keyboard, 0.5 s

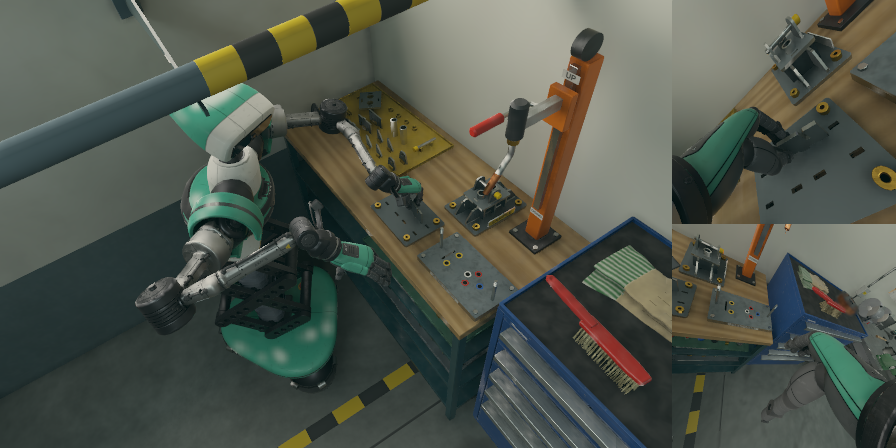R -77 939 630, 0 100 0, 100 0 -1, 96, tips 15 -12 123, 21 106 124, 4 106 125, -13 107 122, -28 104 102. L 84 1176 1049, 2 100 6, -90 4 -43, 0, tips 14 -38 124, 23 -53 125, 6 -54 125, -10 -43 56, -22 -41 51. Base. Camera 1217, -11 76 64, 99 15 0

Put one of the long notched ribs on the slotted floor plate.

L> d1 r7 s1 k1 q7 x1 thumb 1 -1 0 index -1 0 0
